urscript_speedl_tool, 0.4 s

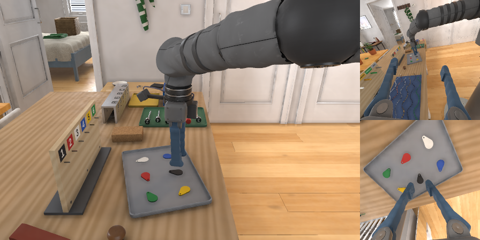R -3 380 597, 0 100 0, 17 0 98, 33. L 139 124 17, -10 21 97, 94 35 2, 124. Camera 1239, 0 42 91, 100 0 0

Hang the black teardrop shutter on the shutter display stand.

speedl(in_tool([0.000, 0.000, 0.020, 0.00, 0.00, 0.00]), a=5) # right
rq_move(186) # right
speedl(in_tool([0.000, 0.000, 0.000, 0.00, 0.00, 0.00]), a=5) # left
rq_move(0) # left
